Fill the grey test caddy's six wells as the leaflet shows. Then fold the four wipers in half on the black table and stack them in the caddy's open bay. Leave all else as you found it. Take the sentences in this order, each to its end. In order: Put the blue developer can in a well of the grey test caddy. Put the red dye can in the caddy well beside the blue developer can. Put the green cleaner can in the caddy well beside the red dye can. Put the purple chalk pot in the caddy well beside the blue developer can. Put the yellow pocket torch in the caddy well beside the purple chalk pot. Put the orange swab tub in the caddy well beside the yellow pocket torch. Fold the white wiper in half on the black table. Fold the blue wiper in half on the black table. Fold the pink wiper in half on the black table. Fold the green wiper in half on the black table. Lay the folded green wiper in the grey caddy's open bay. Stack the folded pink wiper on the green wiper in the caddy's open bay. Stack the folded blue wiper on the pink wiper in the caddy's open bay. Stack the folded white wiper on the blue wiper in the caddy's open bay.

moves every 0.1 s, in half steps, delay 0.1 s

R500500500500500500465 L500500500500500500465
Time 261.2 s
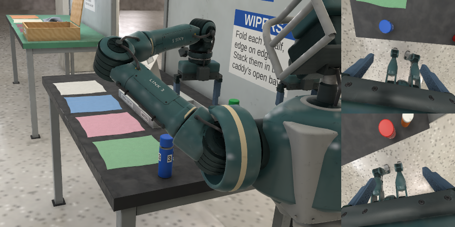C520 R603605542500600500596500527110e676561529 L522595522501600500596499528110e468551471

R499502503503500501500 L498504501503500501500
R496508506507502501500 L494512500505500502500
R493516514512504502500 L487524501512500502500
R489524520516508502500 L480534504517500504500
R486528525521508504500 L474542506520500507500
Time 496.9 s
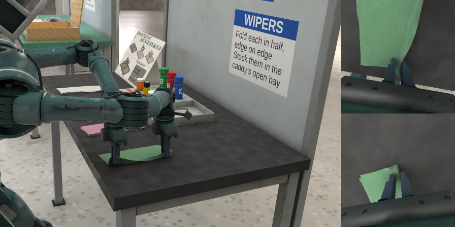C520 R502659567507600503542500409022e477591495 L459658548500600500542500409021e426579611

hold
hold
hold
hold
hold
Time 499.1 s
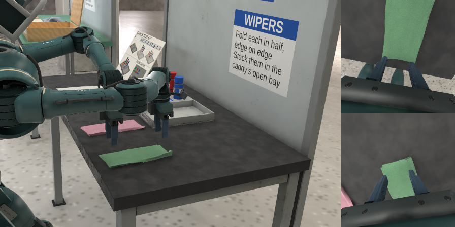C520 R498644576507600504542500409049e476584502 L455643557501600500542500409050e421568621

R511514485503498492500 L510512483504498490500
R513518480505496491500 L514516477507496486500
R516522476506496489500 L517520474508496484500
R515524474507496486500 L518522471508496484500
R516524476507496486500e505504464 L519522473508496482500
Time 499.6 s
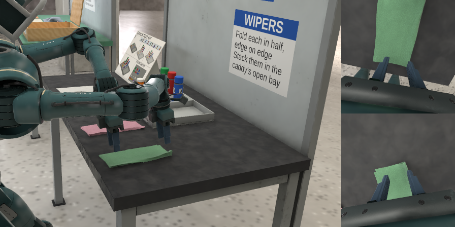C520 R501648572515599508545500410042e477585496 L459647551512599506544500410042e423568614

R514526477506496487500e503504464 L519522473508496482500
R512528482504496490500e501506471 L514524477507496486500
R508532488503498492500 L510530483506496489500
R504532494 L507534491
R501532497 L503534497
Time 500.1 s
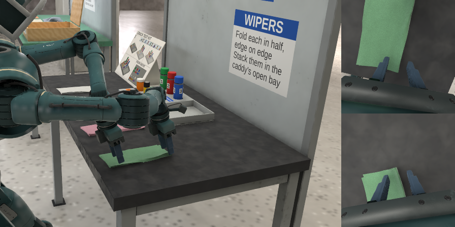C520 R504657567525596513547500412042e478588487 L463656545524596513548500412042e427570602

R502526499 L500526500
R501516502 L500518500
L500508500
R500502500
hold
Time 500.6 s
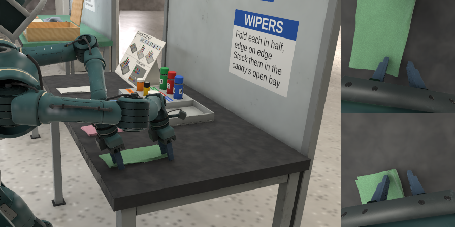C520 R504661567525596513547500412042e478590488 L463660545524596513547500412042e428573601

hold
L500502500
R498502501500500500496 L500502500500500500496
R499502503
R497502503500500500493 L499500503500500500492
R497502503 L498500505
R498502505500500500496 L498500505500500500496
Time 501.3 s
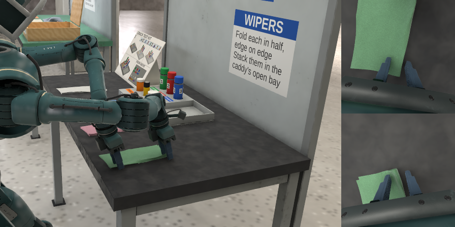C520 R504661567525596513547500412034e478590488 L462660546524596513547500412034e427572602

R496502506
R496502506500500500496 L499500503500500500496
R496502506 L500502504
R498502505498500501496 L498502505500500500496
R498502505
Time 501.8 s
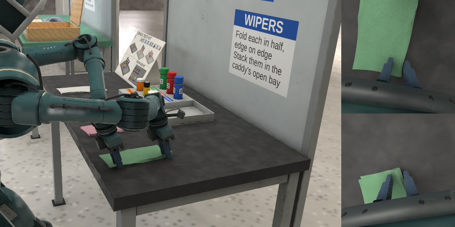C520 R503661569525596513547500412022e478590490 L462660547524596513547500412022e427572603

R498502505500500500496 L499500503500500500496
R497502508 L497500503
R496502506500500500496 L497500503500500500496
R498502505 L500502504
R498502505500500500493 L500502504500500500493
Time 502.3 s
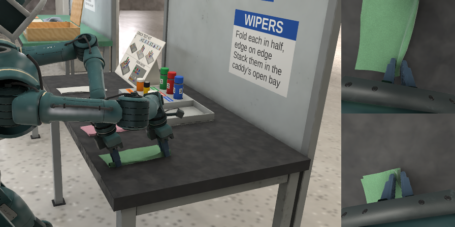C520 R502661570525596513547500412014e478590491 L461660547524596513547500412014e427572604

R495502509500500500493 L498500505500500500493
R494502511 L497500508
R496502510501498502495
L499500503
hold
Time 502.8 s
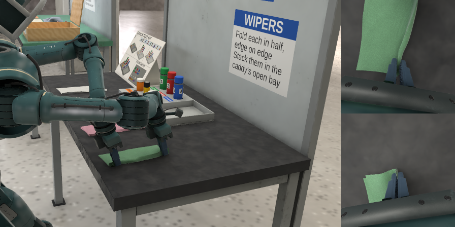C520 R502661572524596513548500412002e477590493 L461660548524596513547500412009e427572605

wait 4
R499496503 L499496503
R500488504 L500488504
R498476505 L498476505
R498468505 L496466506
R497462508 L496460506
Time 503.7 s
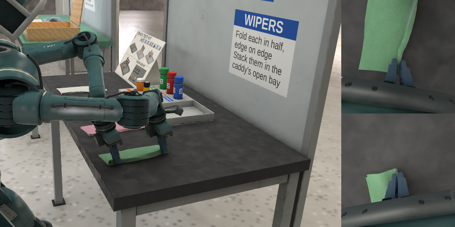C520 R501657572524596513548500412002e477588493 L460656549524596513547500412008e426569606

R497460508 L497458508
R496460506 L495460509
R496460506 L495458509
R496460506500502500500 L494458511500502500500
R495458504 L494460511500504500500
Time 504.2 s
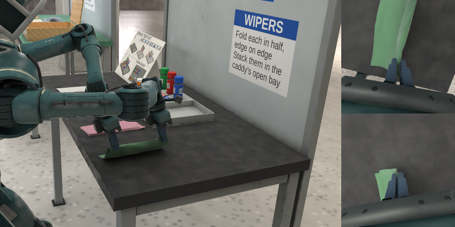C520 R500647574524596513548500412002e477583494 L459645552525596513547500412008e422562611

R496458502500506500500 L492460512500506500500
R496460500500508500500 L492460512501508502500
R496460500500510500500 L490460513501508502500
R496460500500510500500 L490462513500510500500e480474519
R497458497500510500500 L489462515500510500500
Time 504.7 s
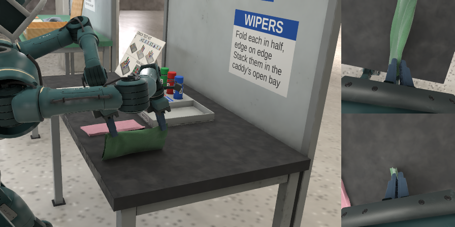C520 R499635575525596512542500409002e477578494 L457634555525596511541500409008e418556616

R497458497500510500500 L489460515500510500500
R497460497500510500500 L488460513500510500500
R495462498500510500500 L490462513500508500500
R495462498500510500500 L491464515500508500500
R497464497500508500500 L490466513500508500500
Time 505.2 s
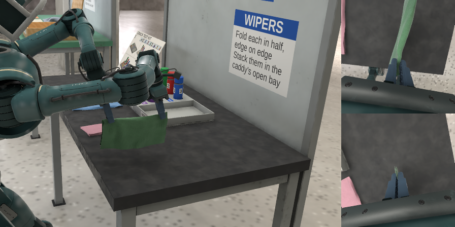C520 R498624574526596509533500406002e476572494 L454623559526596509533500406008e412551623

R497474499500506500500 L493474509501506502500
R499484498500506500500 L496484506501504502500
R500492500
hold
L500500500
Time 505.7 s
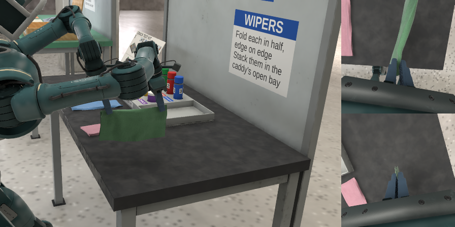C520 R498619574527596508529500404002e475570495 L453618561526596508529500404008e410550625

hold
hold
hold
hold
hold
